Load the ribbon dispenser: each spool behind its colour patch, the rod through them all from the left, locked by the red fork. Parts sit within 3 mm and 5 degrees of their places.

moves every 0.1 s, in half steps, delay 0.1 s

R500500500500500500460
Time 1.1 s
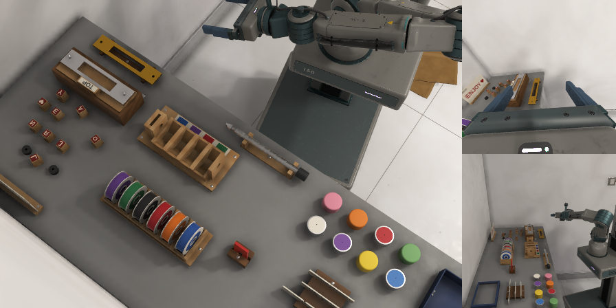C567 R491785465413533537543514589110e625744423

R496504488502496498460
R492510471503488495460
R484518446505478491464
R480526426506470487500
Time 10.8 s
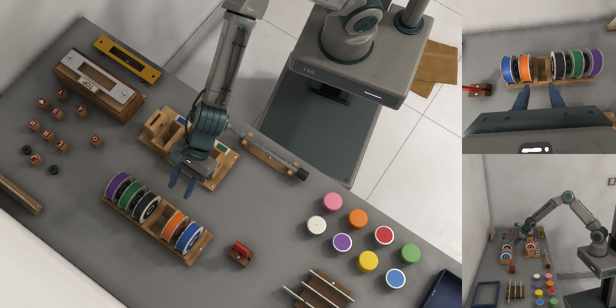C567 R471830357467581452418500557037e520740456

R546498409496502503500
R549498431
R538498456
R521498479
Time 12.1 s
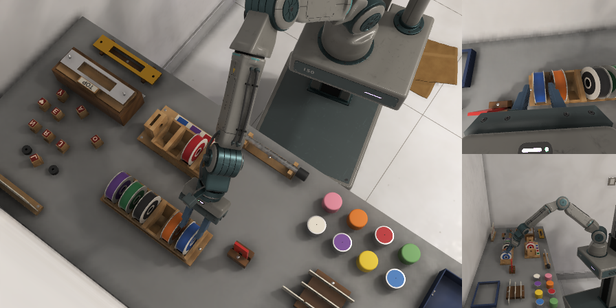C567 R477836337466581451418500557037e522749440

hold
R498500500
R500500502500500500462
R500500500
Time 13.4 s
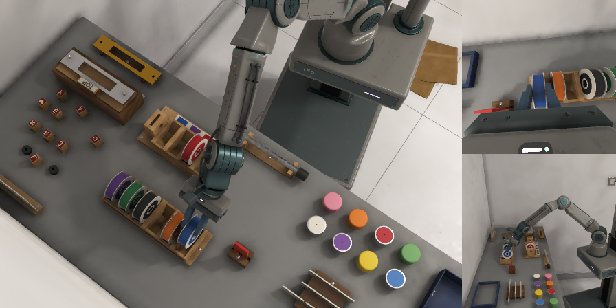C567 R480826342466580451418500557025e525741446

R526430581
R499450591
R473470599502500498500
R454488601
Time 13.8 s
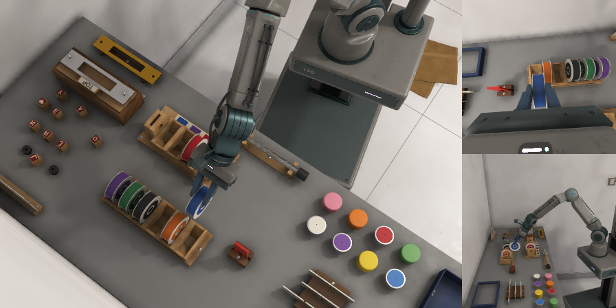C567 R482815359466581452418499557025e530730461

R445496601502500498500
R443498599
R443500599
R443502599e470512589
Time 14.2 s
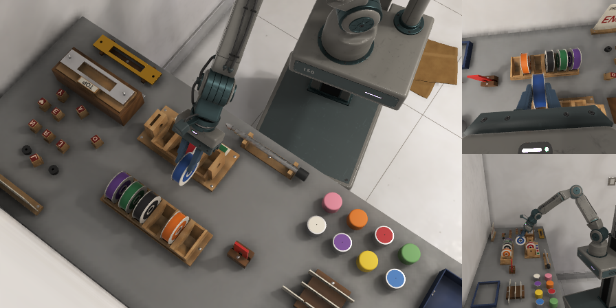C567 R471815379466581453418500558025e528728477

R443502599502500498500e460526601
R441504599e456536605
R447510596e458546605
R462534586502500500500e466546588
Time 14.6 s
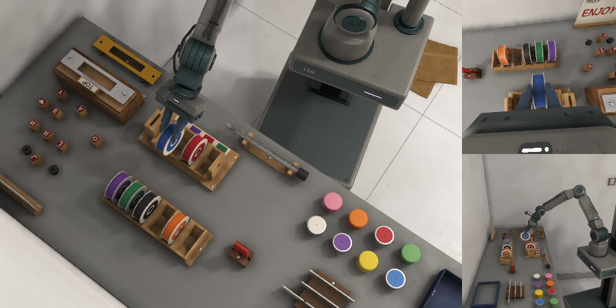C567 R461816399467582453418500557025e520734497

R476556570e478534558
R492562544e489518524
R501550524
R505530509
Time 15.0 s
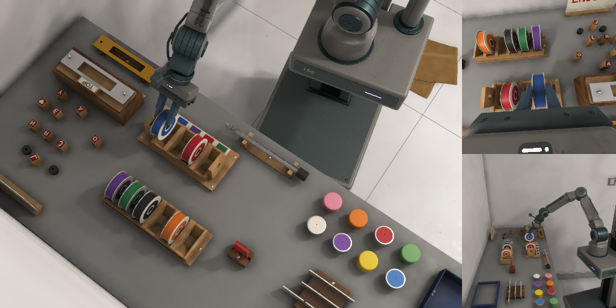C567 R458826410467582454418500557025e517739505

hold
hold
hold
hold
R500514500
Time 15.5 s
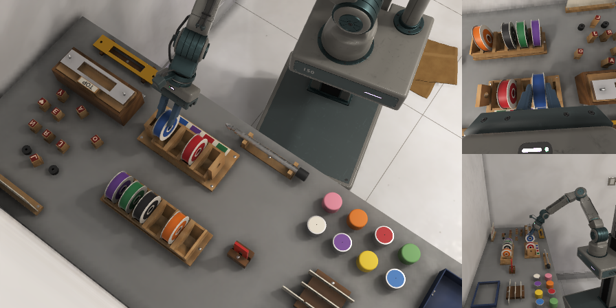C567 R459828410467583454418500557025e517739505

R498528500
R498538500
R500536500
R502530502
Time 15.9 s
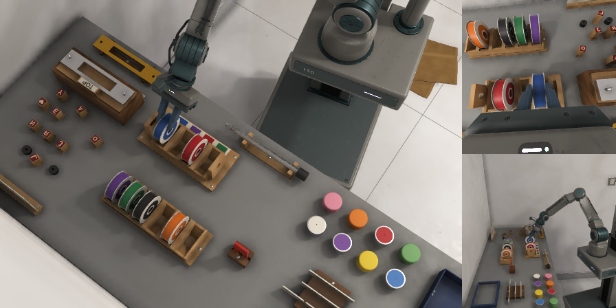C567 R458834410468583454418500557025e516741502

R500522500
R500512500
R500506500500500500512
hold
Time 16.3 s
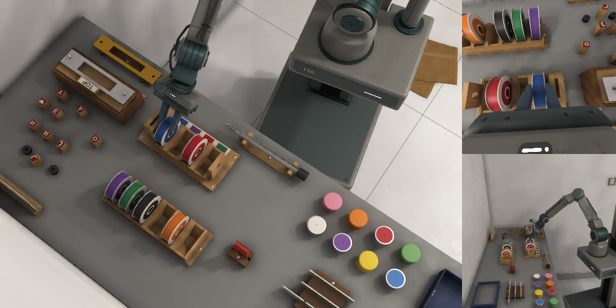C567 R459837410468583454418500557026e515741501

hold
hold
R491500505
hold
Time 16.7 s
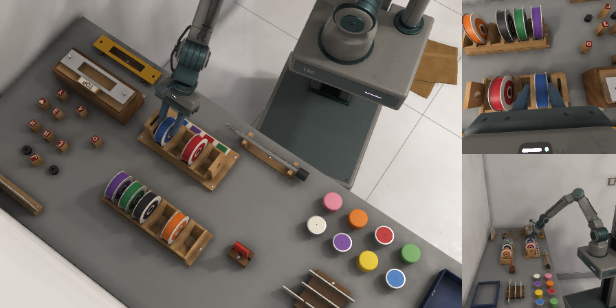C567 R460837409468583453418500557036e515741501

hold
R488476502
R483454492
R464450463498502502500
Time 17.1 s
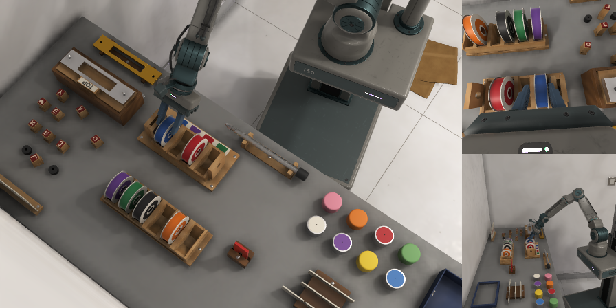C567 R457833409468583454418500557037e515741502

R453472424498500502500
R437492400498500502500
R433498396496500503500
R435498400496500503500
